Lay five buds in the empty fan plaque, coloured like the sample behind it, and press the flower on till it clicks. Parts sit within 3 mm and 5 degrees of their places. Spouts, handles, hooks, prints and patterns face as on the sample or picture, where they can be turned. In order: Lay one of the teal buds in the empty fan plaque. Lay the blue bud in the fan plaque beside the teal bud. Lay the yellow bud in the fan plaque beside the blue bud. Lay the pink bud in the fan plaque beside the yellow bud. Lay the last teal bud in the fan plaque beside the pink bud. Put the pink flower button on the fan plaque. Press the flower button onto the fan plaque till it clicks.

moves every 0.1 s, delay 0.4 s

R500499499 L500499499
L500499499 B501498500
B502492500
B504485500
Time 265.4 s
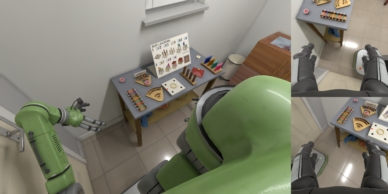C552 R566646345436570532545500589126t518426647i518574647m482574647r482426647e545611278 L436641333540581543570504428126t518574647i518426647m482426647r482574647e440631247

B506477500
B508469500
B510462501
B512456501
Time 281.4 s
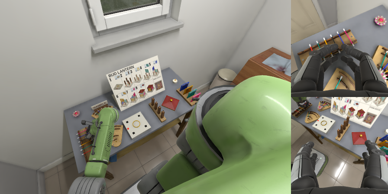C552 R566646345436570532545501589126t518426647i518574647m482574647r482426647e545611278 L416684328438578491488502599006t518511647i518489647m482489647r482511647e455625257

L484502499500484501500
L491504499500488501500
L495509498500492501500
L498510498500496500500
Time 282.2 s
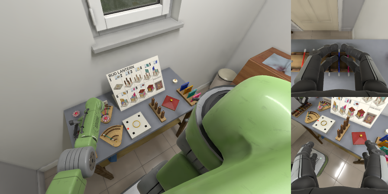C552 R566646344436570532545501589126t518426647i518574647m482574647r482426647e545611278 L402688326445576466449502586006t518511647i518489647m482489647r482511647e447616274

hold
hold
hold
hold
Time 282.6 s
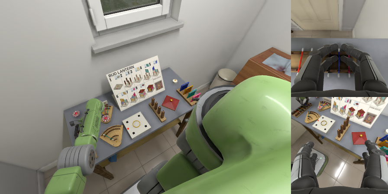C552 R566646344436570532545501589126t518426647i518574647m482574647r482426647e545611278 L402690326445576466449502586006t518511647i518489647m482489647r482511647e447615276

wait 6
Lt500497500i500502500m500503500r500499500
Lt500494500i500505500m500506500r500495500
Li500505500
Lt500495500i500505500m500501499r500495500
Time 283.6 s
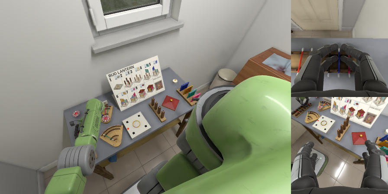C552 R566646344436570532545501589126t518426647i518574647m482574647r482426647e545611278 L402690326445577466449502586006t518511647i518489647m482489647r482511647e447615276

Lt500497498i500504498m500506497r500496498
Lt500496497i500506496m500509495r500494496
L500498499t500497498i500504497m500508497r500496497
L500495499500502500500r500496498
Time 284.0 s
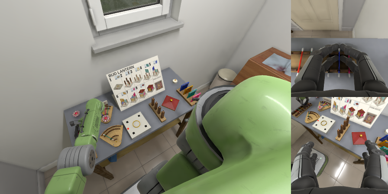C552 R566646344436570532545501589126t518426647i518574647m482574647r482426647e545611278 L402690326445577466449502586000t518507647i518492647m482491648r482508647e447615276

L501491499499505500500
L504490499498509500500t500498499
L506489500498513501500
L511491500498516501500
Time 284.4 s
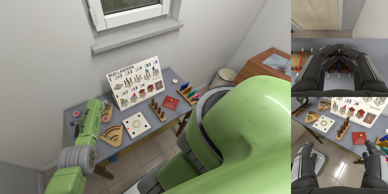C552 R566646344436570532545501589126t518426647i518574647m482574647r482426647e545611278 L402689326445576466450502586000t518506646i518493646m482492647r482508646e447616275

L515494500497517500500
L519496501497518500500
L522497502497519501500
L527498502497519501500
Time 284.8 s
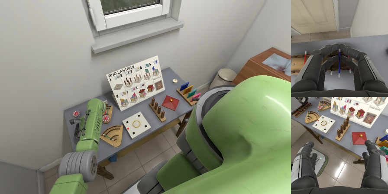C552 R566646344436570532545501589126t518426647i518574647m482574647r482426647e545611278 L403686327441576472461504592000t518506646i518493646m482493647r482509646e449618271

L530499502497519501500
L531499502496519500500
L532500502496519500500
L532500503497518500500
